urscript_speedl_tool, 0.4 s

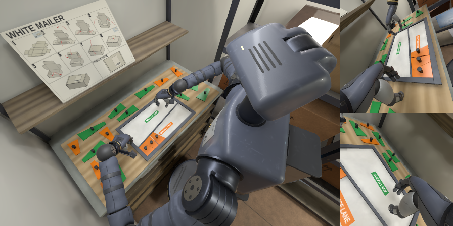R -39 792 601, 0 100 0, -95 0 30, 36, tips 15 22 125, 24 72 125, 6 72 125, -10 40 66, -22 39 60. L -217 791 311, 0 100 1, -16 1 -99, 36, tips 15 -22 124, 24 -72 126, 6 -72 125, -10 -40 66, -22 -39 59. Base. Camera 889, 1 83 56, 100 -1 0

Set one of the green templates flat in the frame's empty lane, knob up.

speedl(in_tool([-0.001, -0.003, 0.000, 0.00, 0.00, 0.00]), a=5) # right
rq_move(161) # right
set_thumb([0.000, 0.000, 0.000]) # right
set_index([0.000, 0.000, 0.000]) # right
set_middle([0.000, 0.000, 0.000]) # right
set_ring([0.000, 0.000, 0.000]) # right
set_little([0.000, 0.000, 0.000]) # right
speedl(in_tool([-0.001, -0.002, 0.001, 0.00, 0.00, 0.00]), a=5) # left
rq_move(160) # left
set_thumb([0.000, 0.000, 0.000]) # left
set_index([0.000, 0.000, 0.000]) # left
set_middle([0.000, 0.000, 0.000]) # left
set_ring([0.000, 0.000, 0.000]) # left
set_little([0.000, 0.000, 0.000]) # left
set_base([0.000, 0.000, 0.190])
